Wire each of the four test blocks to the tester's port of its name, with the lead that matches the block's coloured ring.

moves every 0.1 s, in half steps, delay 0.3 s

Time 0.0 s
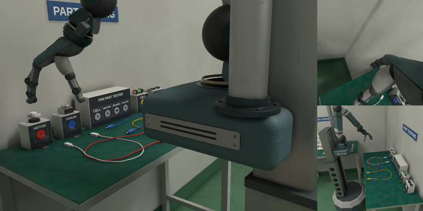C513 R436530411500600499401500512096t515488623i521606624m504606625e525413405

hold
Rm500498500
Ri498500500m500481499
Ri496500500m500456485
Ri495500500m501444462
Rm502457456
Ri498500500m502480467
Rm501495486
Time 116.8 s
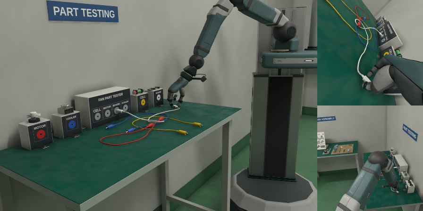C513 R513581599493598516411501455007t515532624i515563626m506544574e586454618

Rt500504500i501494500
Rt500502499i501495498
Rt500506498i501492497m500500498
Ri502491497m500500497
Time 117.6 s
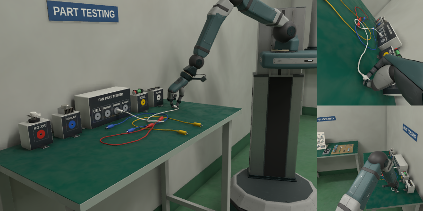C513 R513581599492598516411500455002t515536624i516561626m506544572e586454618

R507508501509488503500m500500497
R510508498523466511500
R511510497533454518500m500500497
R511510497534454522500
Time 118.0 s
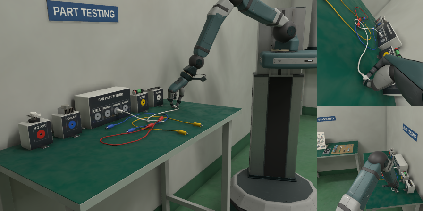C513 R513581599490598518412500452002t515536624i516561626m506544568e586454618

R511510497533458527500
R510512498530462529500
R510512498529466531500
R508512500527470532500
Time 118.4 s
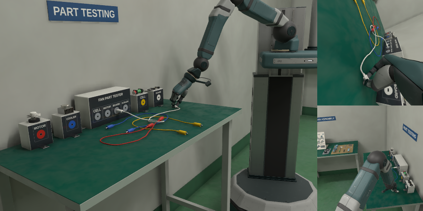C513 R513581599465588533433500426002t516536624i516560626m507544566e586454616

R508512500523474534500
R508512500522478535500
R507510501516484527500
R506506500509492514500
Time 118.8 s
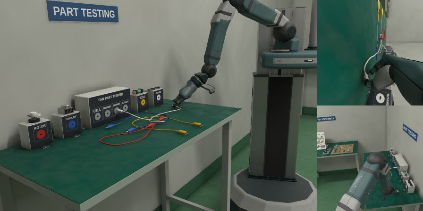C513 R514582599437568537451501413002t516536624i516560626m507544566e584459614

R503504500503498503500
hold
hold
Rt500512496i502485495
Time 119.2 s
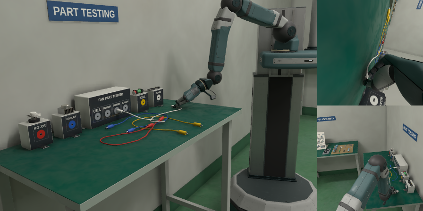C513 R514582599426557536456501410002t516536624i516560626m507544565e583463613

Rt501521492i504477491
Rt502525490i505473488m500501499
Ri505473488m500501498
hold
hold
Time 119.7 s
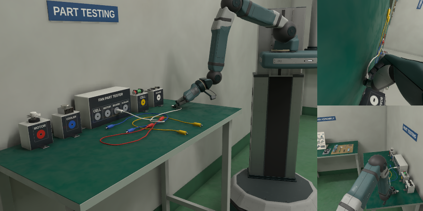C513 R514582599426557536456501410000t515537624i517560626m507544565e583463613

R503486500t504524489m500500499
R500466500
R487442504t504522491i504476490
R476434510500504497500t504514495i503484494m500500499
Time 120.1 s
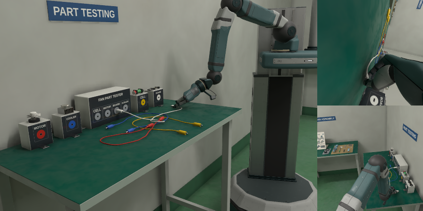C513 R514582599427557536456501410000t514537624i516559626m507545564e583462613

R463450514499506496500t503511497i502487496
R456476516499506496500
R463502514499506496500
R475516512500504497500t503513496
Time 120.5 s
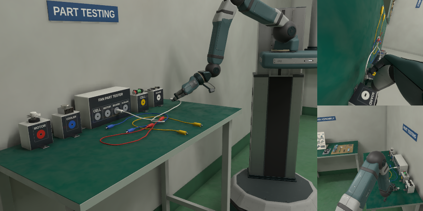C513 R511570600428558538455502411001t514536624i518559626m507545563e588452616

R486516506
R493510501
hold
hold
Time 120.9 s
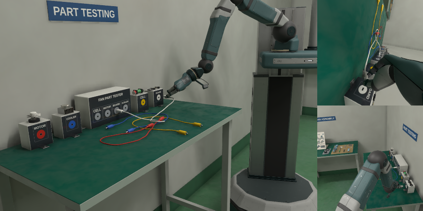C513 R504571603431560540452503412002t515535625i517559626m507545562e586455617

R500500500
hold
R500500500499500499500
hold
R500500500500500500500
hold
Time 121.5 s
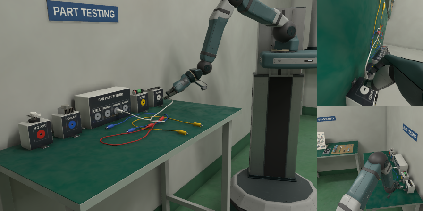C513 R503572603431560540452503412002t515535625i517559626m507545562e585455617

R499500501499502501500
R496500504490506504500
R492500509480512506500
R485500513480514506500
R483500514486510506500t504513496i501488496
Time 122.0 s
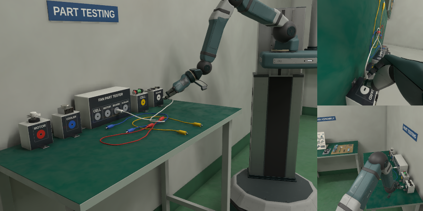C513 R503572604431561540451501413002t515535625i517559626m507545562e585456617

R489500509492506503500
hold
hold
hold
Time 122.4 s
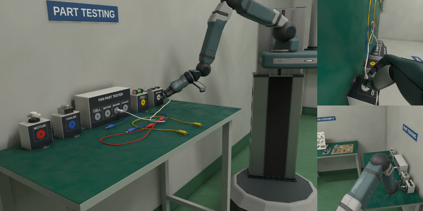C513 R500572606432563538444488418002t516535625i516559626m507545562e583458619

R500502500516492498500
R499504499530484495500t500513496
R496502499521488496500
hold
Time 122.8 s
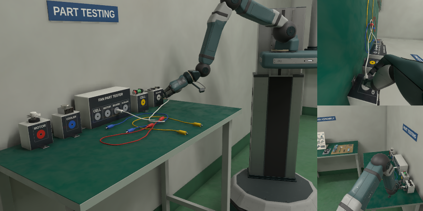C513 R500572606432563538444489418002t518535625i516559626m507545562e584458619

R499500501
R499500501500500500500
hold
hold
